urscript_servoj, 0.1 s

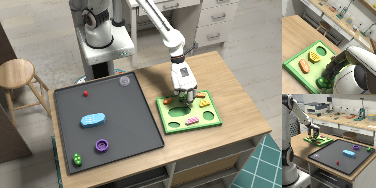R joints -30 22 104 -47 30 52, 625 294 918, 0 1 -100, 100 4 0, 35, tips 21 38 177, 34 93 178, 9 94 178, -14 61 80, -32 60 72. Torso joints 475. Base. Camera 1370 -208 2040, -58 21 -79, 33 94 0
servoj([-0.5319, 0.3854, 1.8176, -0.8130, 0.5276, 0.9078])
rq_move(190)
set_thumb([0.021, 0.038, 0.177])
set_index([0.034, 0.093, 0.178])
set_middle([0.009, 0.094, 0.178])
set_ring([-0.014, 0.061, 0.080])
set_little([-0.032, 0.060, 0.072])
set_torso([0.475])
set_base([0.000, 0.000, 0.0000])

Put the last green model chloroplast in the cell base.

servoj([-0.5134, 0.3523, 1.8028, -0.7692, 0.5851, 0.8415])
set_index([0.034, 0.095, 0.178])
set_middle([0.009, 0.096, 0.178])
set_ring([-0.014, 0.059, 0.088])
set_little([-0.031, 0.057, 0.079])
set_base([0.000, 0.000, 0.0001])
